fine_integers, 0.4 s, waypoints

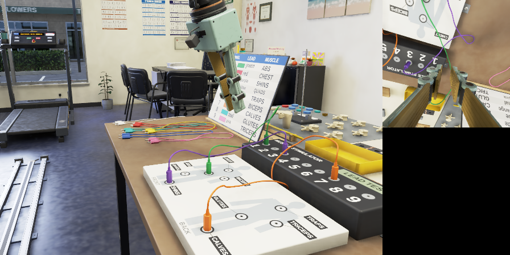R 862 -343 961, 35 6 -93, -17 99 0, 21. Base. Camera 454 -1122 1117, 33 91 -25, 94 -34 0
86163,-34307,96128,-2308,27688,463,2062,0,0,0

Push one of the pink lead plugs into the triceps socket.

80848,-24241,93518,-2020,32900,329,2062,-18,-24,-4
